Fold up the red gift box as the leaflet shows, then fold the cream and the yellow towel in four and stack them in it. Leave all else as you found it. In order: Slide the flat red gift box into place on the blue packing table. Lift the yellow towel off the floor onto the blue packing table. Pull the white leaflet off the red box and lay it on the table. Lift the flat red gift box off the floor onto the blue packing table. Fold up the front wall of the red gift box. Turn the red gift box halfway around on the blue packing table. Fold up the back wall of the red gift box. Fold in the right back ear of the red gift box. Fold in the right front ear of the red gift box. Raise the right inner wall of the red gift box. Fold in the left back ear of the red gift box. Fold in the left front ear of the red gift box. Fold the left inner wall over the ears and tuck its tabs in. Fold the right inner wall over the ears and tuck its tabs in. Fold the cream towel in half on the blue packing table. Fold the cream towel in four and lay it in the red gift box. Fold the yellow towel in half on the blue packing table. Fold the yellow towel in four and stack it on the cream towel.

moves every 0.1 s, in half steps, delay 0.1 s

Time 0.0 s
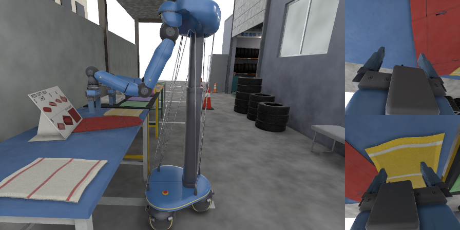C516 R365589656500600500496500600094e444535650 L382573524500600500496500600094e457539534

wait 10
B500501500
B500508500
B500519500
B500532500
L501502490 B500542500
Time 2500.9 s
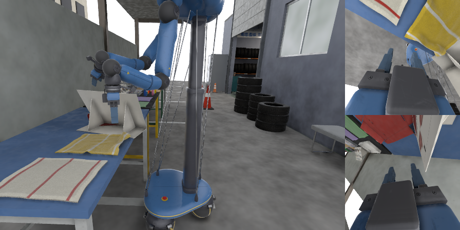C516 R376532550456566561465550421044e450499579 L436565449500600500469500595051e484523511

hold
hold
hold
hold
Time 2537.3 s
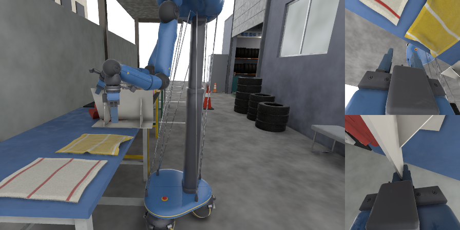C516 R370551564446574540505550414007e458513598 L436565449500600500469500595051e484523511

hold
hold
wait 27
R493492507497502499500 L482510516507504503500
R485488514493504497500 L463520531513508506500
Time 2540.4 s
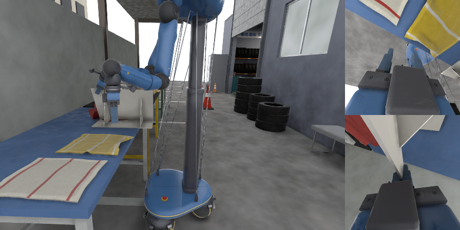C516 R369550565446574539505549413007e458513598 L435566450500600502471498596051e484523511

R483486518492504495500 L455522538516508506500
R482486521494504494500 L458520538516508506500
R483488518494504494500 L459520540518508505500
R484488520494504494500 L462518541518508505500
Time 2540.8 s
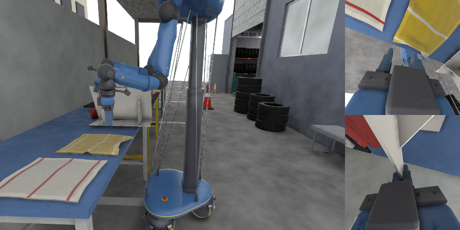C516 R365548569449578536503544410007e455513600 L425571459496599514477485596051e481523509

R486486519494504494500 L463516542515508505500
R484486520494504494500 L466516543515508505500
R484488520492504495500 L467514545518508505500
R482488521492504495500 L468512546518506505500
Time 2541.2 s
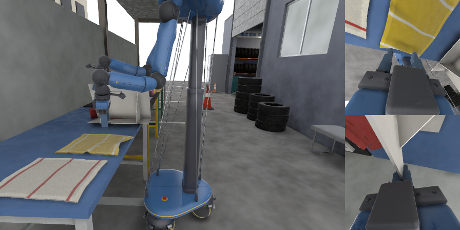C516 R362545573452581533502539408007e452512602 L417574469494596527484472595051e479522508

R484488520494504494500 L468512546517506504500
R485488521492504495500 L471512547518506503500
R485490521492504495500 L473510548518506503500
R485490521492504495500 L474508549517506501500
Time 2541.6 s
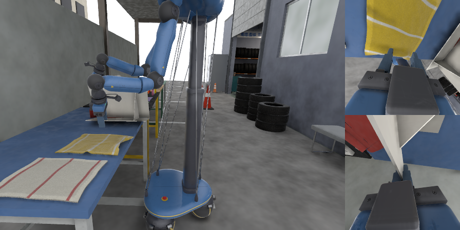C516 R358543578456584530500533406007e449511603 L411577479494592540489460591051e476522507

R488490522492504495500 L474506549517504501500
R487490520492504495500 L477506550518504503500
R485490521492504495500 L479506549518504503500
R485490521491504494500 L479504549517504501500
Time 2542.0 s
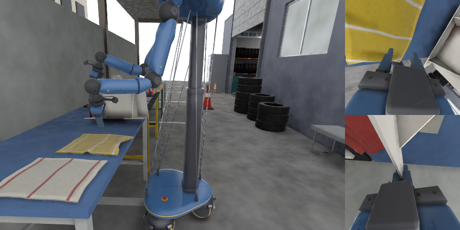C516 R354541582459587527498528404007e446510605 L405579490495585552492448585051e473521507

R486492523490504495500 L480502551517504501500
R488492522491504496500 L483500551517504501500
R489492524491504496500 L484500550518504498500
R487492525491504496500 L484500550518504498500
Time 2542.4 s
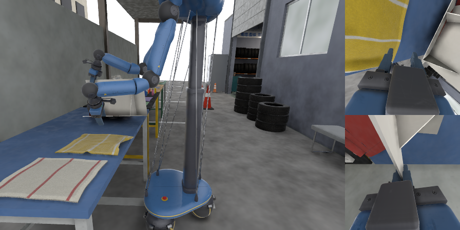C516 R351540588462590523496523403007e443509608 L401579501497578563494437577051e470520507

R486494523491504496500 L484498550518502498500
R486494523491504496500 L487496551518502498500
R489494524491504496500 L489496550518502498500
R491496523491504496500 L489496550518502498500
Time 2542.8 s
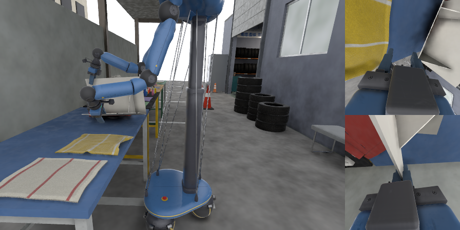C516 R348538593465592519494518402007e440508610 L398579513500568573495427568051e467519507

R494498513492502498500 L491494549517502497500
L492492548517502497500
L492492548517502497500
L492492548518502495500
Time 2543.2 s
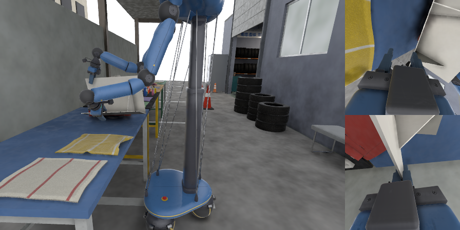C516 R347538595465592517493516401007e439508611 L396578523503558581494419558051e463519508

L494492546517502494500
L496490545516502495500
L496490545516500495500
L496490545517500494500
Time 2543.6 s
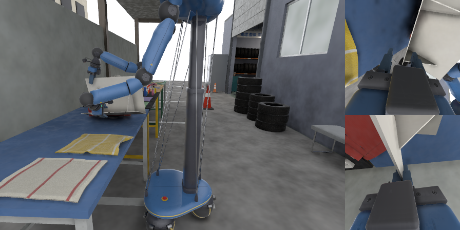C516 R347538594465592517493516402007e439508611 L395576534506547588490413548051e460518509

L496488543517500494500
L497488540515500493500
L499492524508500495500
hold
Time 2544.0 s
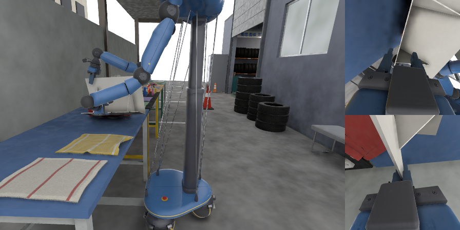C516 R347538595465592517493516402007e439508611 L394574542508538592486409538051e457517510

hold
hold
hold
hold
hold
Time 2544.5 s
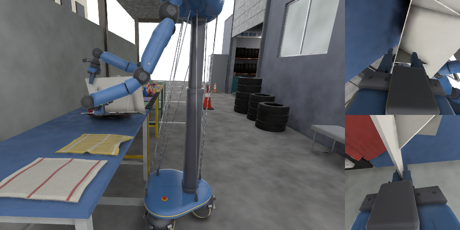C516 R347538594465592517493516402007e439508611 L394574542508538592486409538051e457517510

hold
hold
hold
hold
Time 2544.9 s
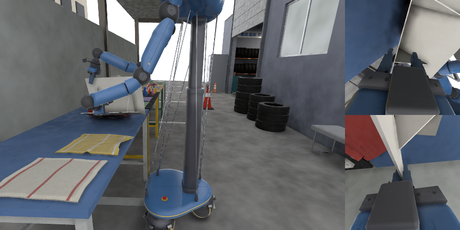C516 R347538595465592517493516402008e439508611 L394574542508538592486409538051e457517510

hold
hold
hold
hold
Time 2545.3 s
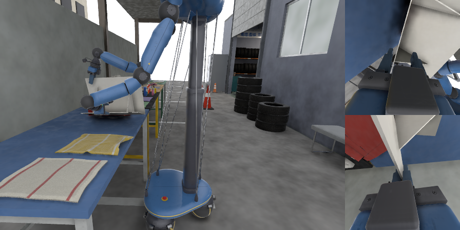C516 R347538595465592517493516402008e439508611 L394574542508538592486409538051e457517510

hold
hold
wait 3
R500498500
hold
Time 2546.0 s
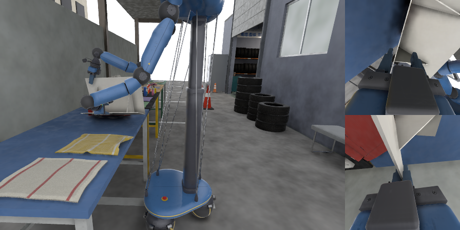C516 R347538595465592517493516402008e439508611 L394574542508538592486409538051e457517510

hold
hold
hold
hold
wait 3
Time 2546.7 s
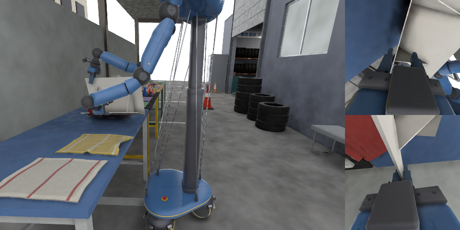C516 R347538595465592517493516402008e439508611 L394574542508538592486409538051e457517510

hold
hold
hold
hold
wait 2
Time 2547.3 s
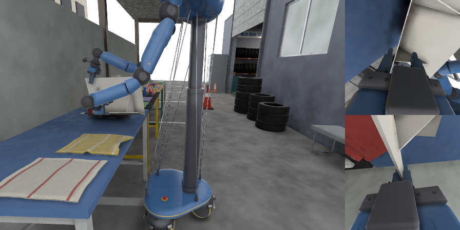C516 R347538595465592517493516402008e439508611 L394574542508538592486409538051e457517510

hold
hold
hold
hold
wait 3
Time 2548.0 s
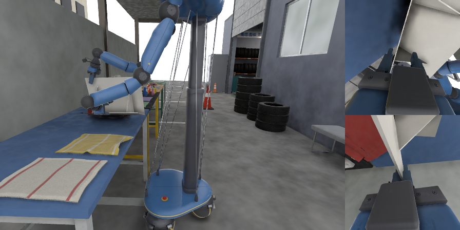C516 R347538595465592517493516402008e439508611 L394574542508538592486409538051e457517510

hold
hold
hold
hold
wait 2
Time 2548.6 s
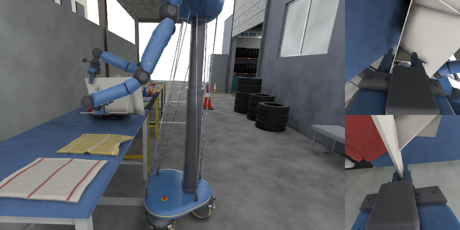C516 R347538595465592517493516402008e439508611 L394574542508538592486409538051e457517510

hold
hold
hold
hold
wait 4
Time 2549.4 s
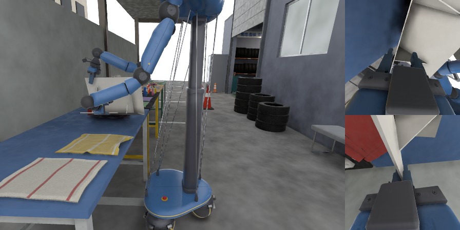C516 R347538595465592517493516402008e439508611 L394574542508538592486409538051e457517510

hold
hold
hold
hold
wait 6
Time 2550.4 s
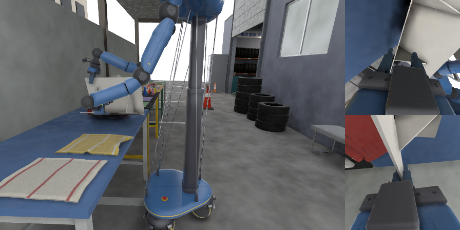C516 R347538595465592518493516402008e439508611 L394574542508538592486409538051e457517510

hold
hold
hold
hold
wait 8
